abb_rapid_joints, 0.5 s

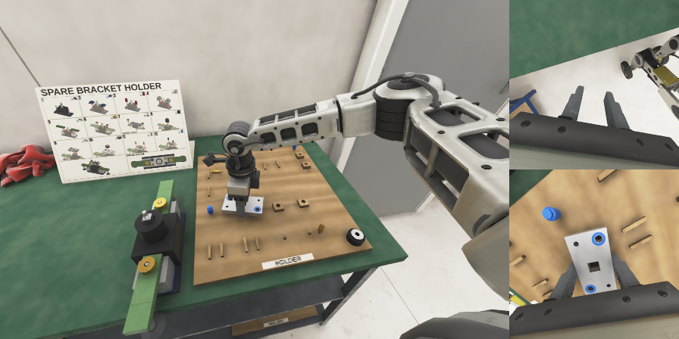R joints 92 29 -110 91 -88 71 -2, 466 -122 832, 0 0 -100, 90 -45 0, 58. L joints 132 100 -115 120 -88 108 -16, 291 435 978, -1 0 -100, -62 -79 1, 36. Torso joints 376. Base. Head -20 40. Camera 120 -29 1258, 72 -26 -65, -34 -94 0
T_ROB_R: MoveAbsJ [92.4,29.2,-110.0,91.3,-88.2,71.4,-2.1], vmax, fine, tool0;
T_ROB_R: g_MoveTo 57.7;
T_ROB_L: MoveAbsJ [132.0,100.1,-115.3,119.9,-87.6,107.8,-16.3], vmax, fine, tool0;
T_ROB_L: g_MoveTo 35.9;
Set_torso [375.9];
Set_base [0.0,0.0,0.0];
Set_head [-20.0,40.2];

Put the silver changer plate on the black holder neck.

T_ROB_R: MoveAbsJ [101.4,22.1,-104.4,92.7,-79.7,79.6,25.7], vmax, fine, tool0;
T_ROB_R: g_MoveTo 47.4;
